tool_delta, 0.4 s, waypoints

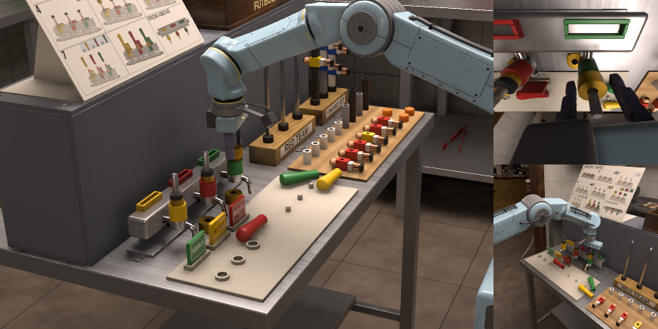R -58 631 1546, 0 100 0, 25 0 97, 46. Base. Camera 741, -2 39 92, 100 4 0

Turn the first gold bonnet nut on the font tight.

R484508501500499400500 B500500500
